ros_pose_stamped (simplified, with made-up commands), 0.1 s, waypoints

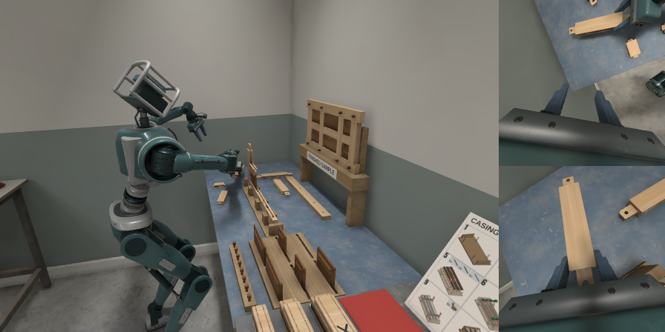R 542 219 63, 38 48 -79, 79 -61 1, 45. L 407 399 288, 41 11 -90, -74 -55 -40, 50. Base. Camera -124 -1293 692, 43 84 -33, 89 -46 -3
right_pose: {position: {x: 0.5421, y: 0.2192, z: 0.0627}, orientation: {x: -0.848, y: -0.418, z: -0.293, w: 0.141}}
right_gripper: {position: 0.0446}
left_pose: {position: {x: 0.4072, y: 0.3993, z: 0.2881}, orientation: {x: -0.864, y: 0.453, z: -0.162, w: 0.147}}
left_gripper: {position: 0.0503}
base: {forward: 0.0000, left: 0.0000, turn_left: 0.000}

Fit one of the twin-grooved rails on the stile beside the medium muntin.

right_pose: {position: {x: 0.5422, y: 0.2195, z: 0.0685}, orientation: {x: -0.850, y: -0.414, z: -0.293, w: 0.144}}
right_gripper: {position: 0.0347}
left_pose: {position: {x: 0.4073, y: 0.3994, z: 0.2881}, orientation: {x: -0.864, y: 0.453, z: -0.161, w: 0.147}}
base: {forward: 0.0001, left: -0.0002, turn_left: 0.000}
